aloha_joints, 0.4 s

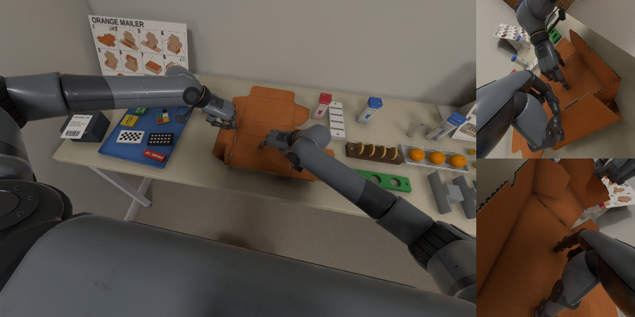R joints 28 36 -55 96 44 -41 -24, 549 -36 18, 26 -4 -96, 28 96 4, 67, tips 17 -11 121, 28 100 125, 6 44 75, -13 40 67. L joints 54 71 -73 112 93 -37 -42, 534 153 129, 17 2 -98, -12 99 0, 0, tips 17 -31 108, 24 -45 107, 6 -45 63, -14 -42 57. Torso joints 734. Base. Camera 111 14 672, 49 10 -87, 21 -98 0
[0.950, 1.238, -1.269, 1.955, 1.627, -0.637, -0.740, 0.00, 0.017, -0.031, 0.108, 0.024, -0.045, 0.107, 0.006, -0.045, 0.063, -0.014, -0.042, 0.057, 0.485, 0.624, -0.967, 1.673, 0.772, -0.717, -0.424, 0.69, 0.017, -0.011, 0.121, 0.028, 0.100, 0.125, 0.006, 0.044, 0.075, -0.013, 0.040, 0.067, 0.734, 0.000, 0.000, 0.000]

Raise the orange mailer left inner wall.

[1.012, 1.176, -1.319, 1.961, 1.548, -0.627, -0.615, 0.00, 0.019, -0.040, 0.103, 0.023, -0.036, 0.099, 0.006, -0.045, 0.063, -0.014, -0.043, 0.057, 0.486, 0.611, -0.984, 1.637, 0.775, -0.717, -0.435, 0.54, 0.020, -0.008, 0.123, 0.028, 0.090, 0.127, 0.006, 0.044, 0.074, -0.013, 0.040, 0.066, 0.732, 0.000, 0.000, 0.000]
